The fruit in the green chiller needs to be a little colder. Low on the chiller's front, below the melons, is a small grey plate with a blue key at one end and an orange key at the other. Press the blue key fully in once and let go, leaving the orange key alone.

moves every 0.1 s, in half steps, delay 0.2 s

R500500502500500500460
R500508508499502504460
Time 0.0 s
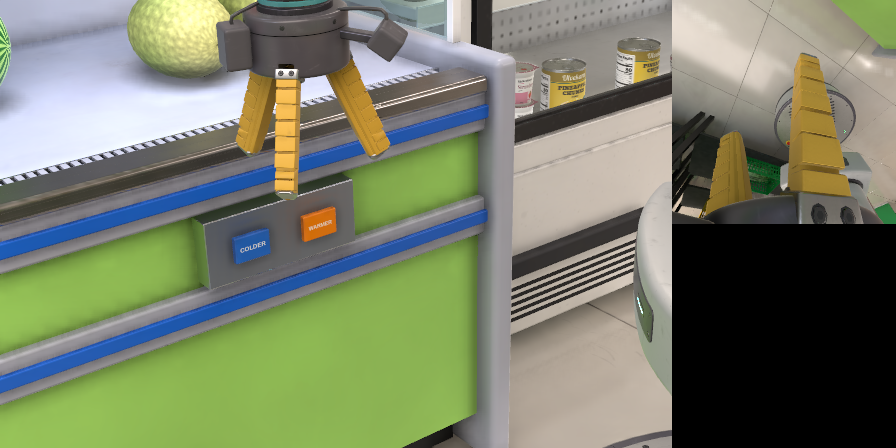C525 R490594480500600500519500598101e549503483

R499520520500504510460
R495534538500506518500
R494550552500508525460
R493562564501510531460
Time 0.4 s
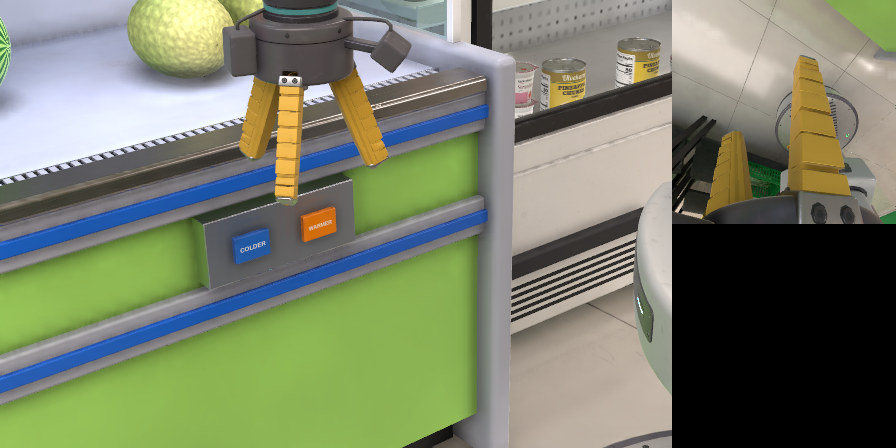C525 R490597483495600500521501598095e550503484

R492568570504510534460
R490570576506512536460
R490572578508512537460
R490572578510512535460
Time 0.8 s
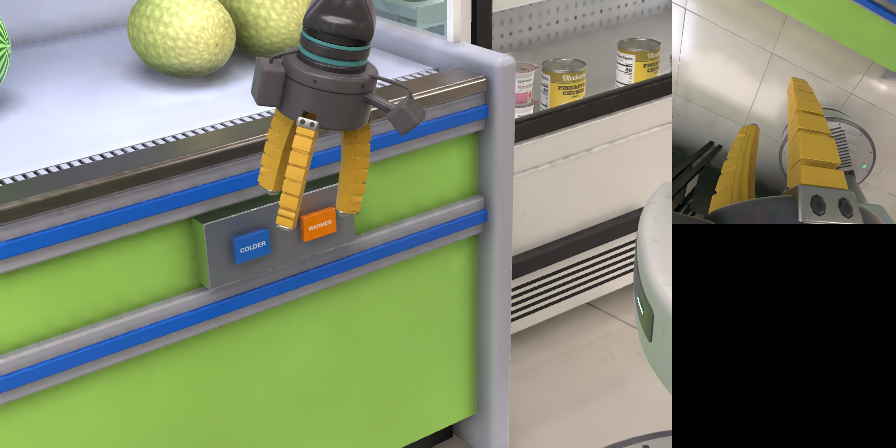C525 R488611496473596503528505596063e550503489

R490570580510512535460
R491568582513512534460
R491568582515510534500
R487566583517510535500
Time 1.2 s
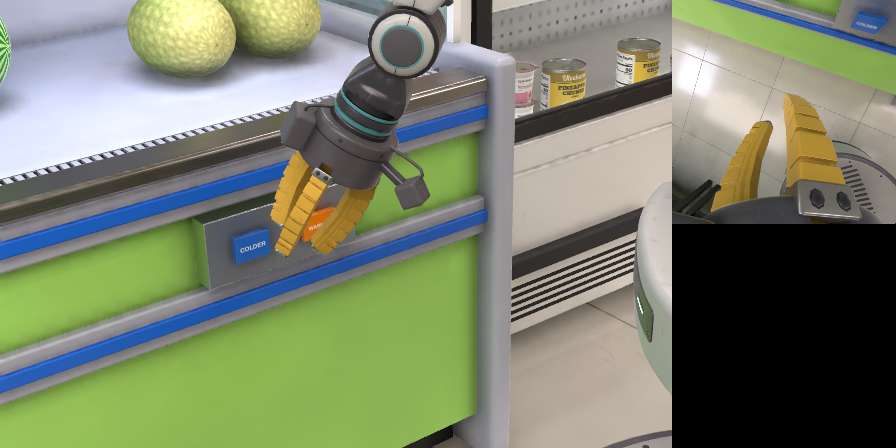C525 R485627512449585512535507594029e540511498

R484564585517512533500
R484562587519512531500
R482560586521510532500
R478554583520510529500
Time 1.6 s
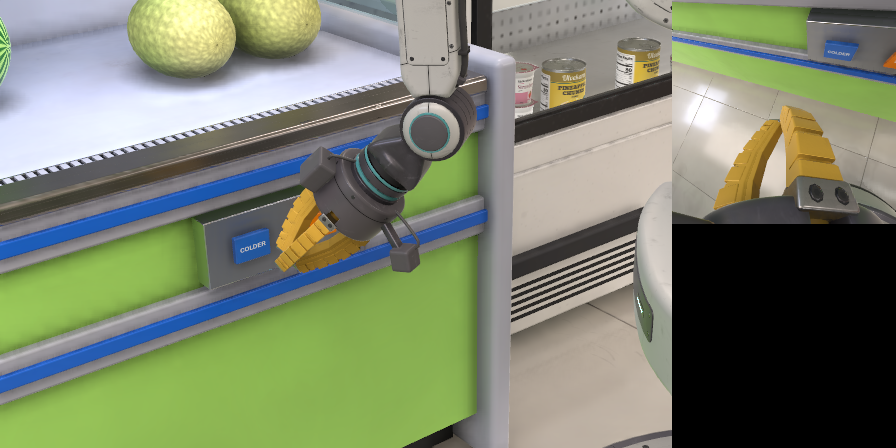C525 R482641529432569526541505591002e528530510

R475546580517510524500
R474534574515508516500
R475524564510506509500
R478516552507506506500
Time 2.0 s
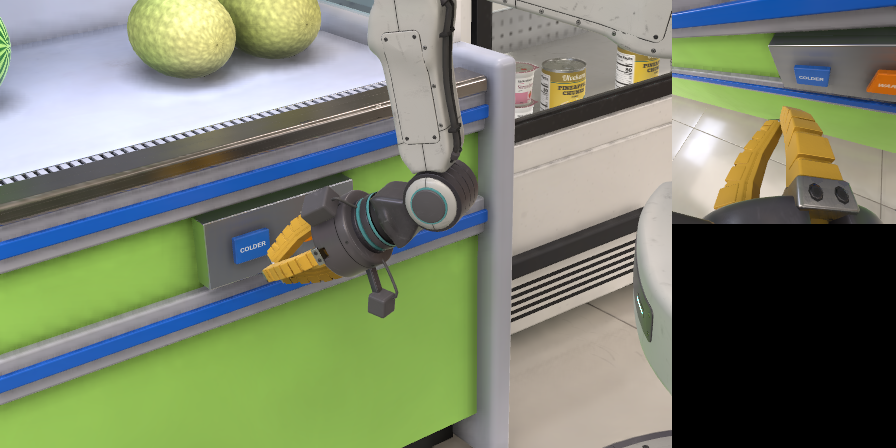C525 R476652546423550539546502589001e522553522

R480510541
R482506533501504502500
R485502527
R489500522500502500500
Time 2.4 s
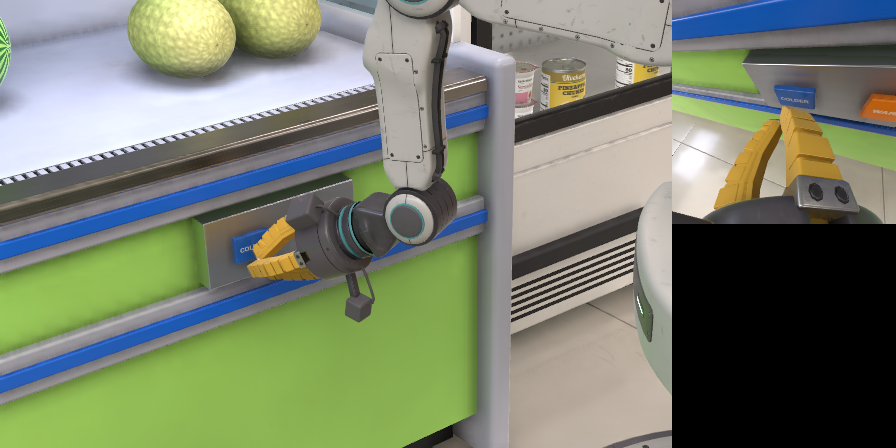C525 R471655556423545544549500587001e522560526

R492498517
R495498511500502500500
hold
R496498507
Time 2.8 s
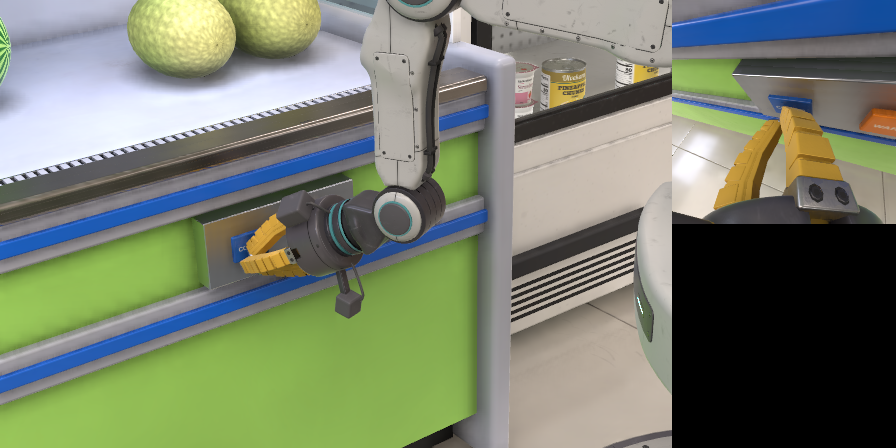C525 R469655559423545545551500586001e523561528

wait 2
R500498502500500500500
R506498491500500500540
R518496477500498500540
R531492462500496500540
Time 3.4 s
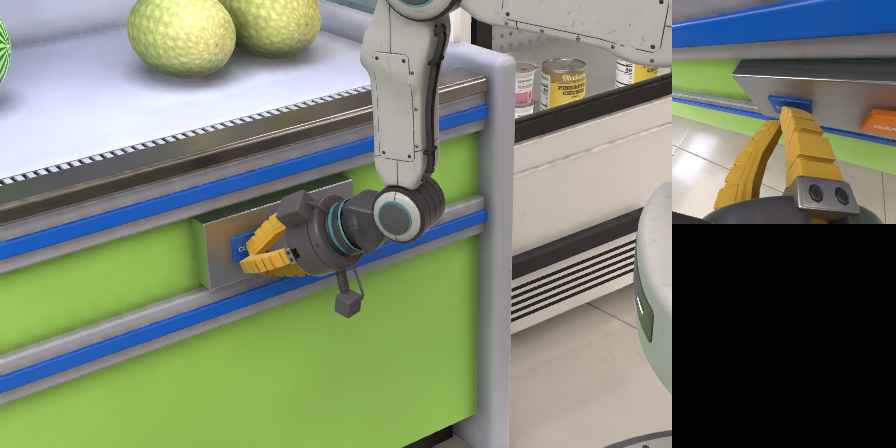C525 R469655559423545545550500586001e523561528

R540488450500496500540
R547484447500496502540
R551480448500496500540
R553476451500496500540
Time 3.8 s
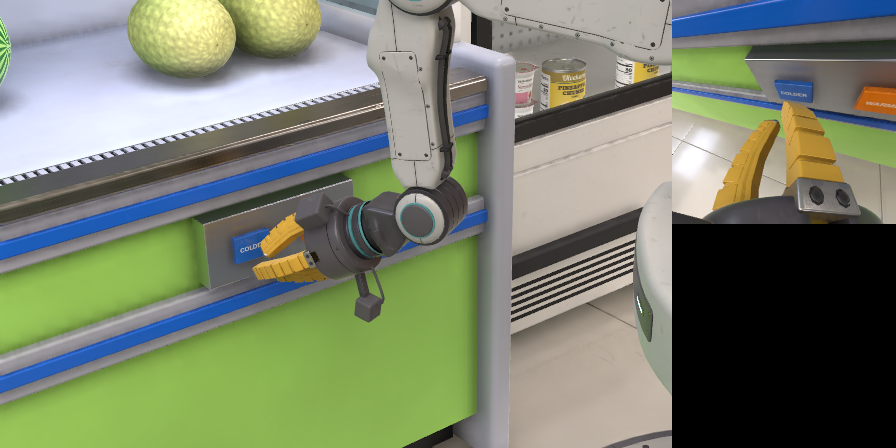C525 R475653552422546543549500587017e522559526

R549474456500496500540
R543474465500498500540
R533480475500498502540
R523486483500500502540
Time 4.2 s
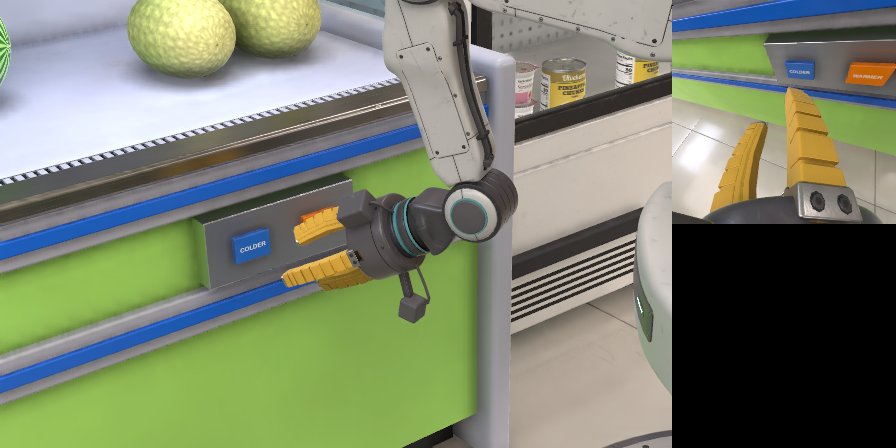C525 R487648542421546541546500589051e522556523

R515492489500500500532
hold
hold
hold
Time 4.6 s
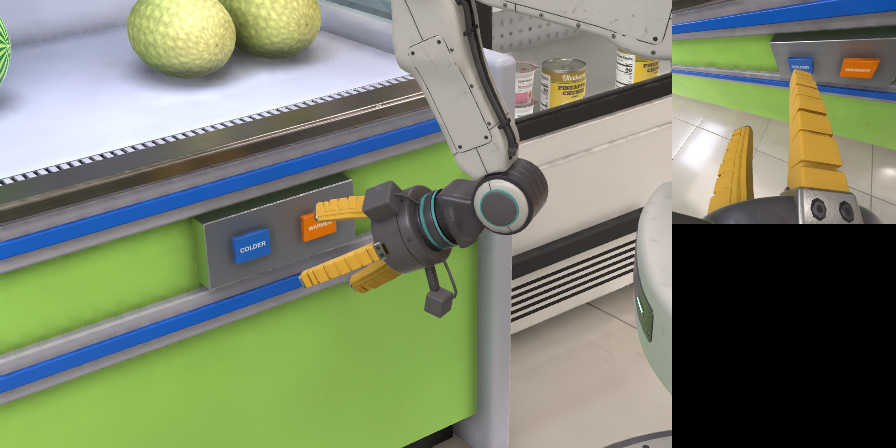C525 R493645537421546540545500589085e522554523

hold
hold
hold
hold
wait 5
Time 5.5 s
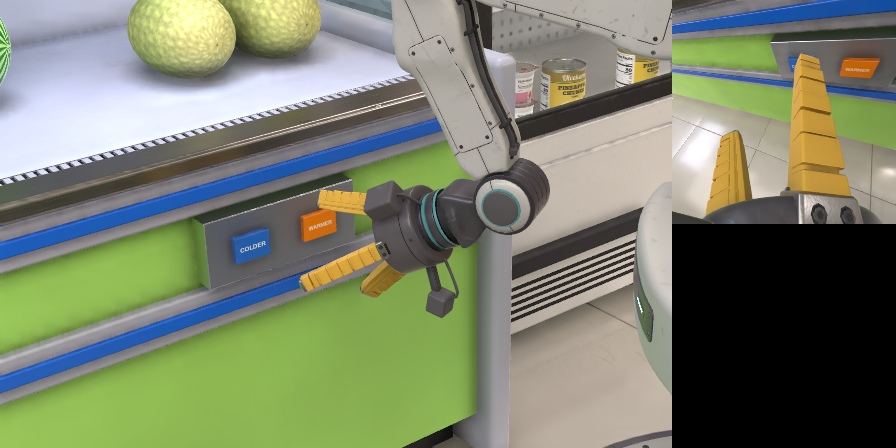C525 R493645537421545540545500589101e522554523

hold
hold
hold
hold
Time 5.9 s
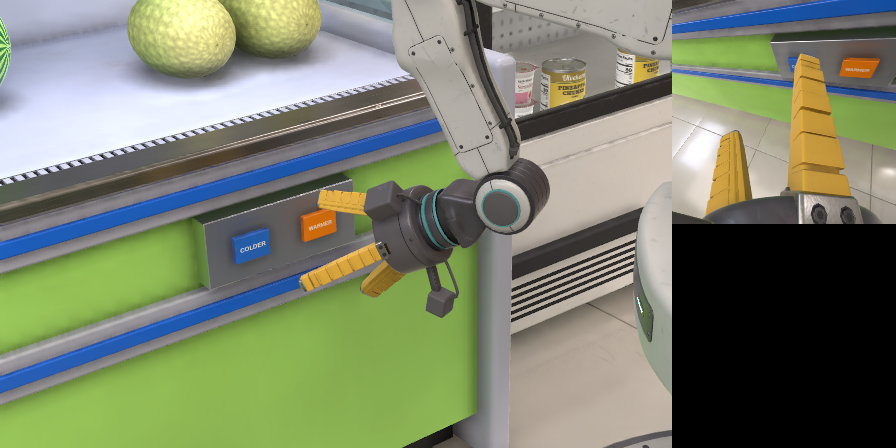C525 R493645537421545540545500589101e522554523

hold
hold
hold
hold
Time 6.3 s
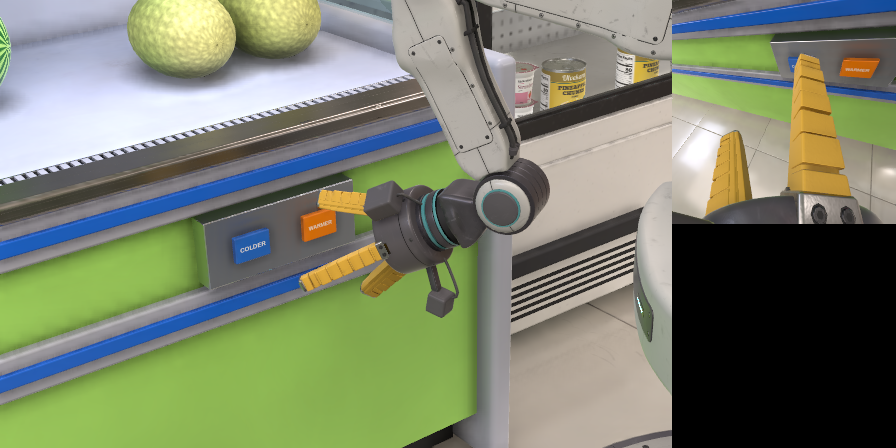C525 R493645537421545540545500589101e522554523

done
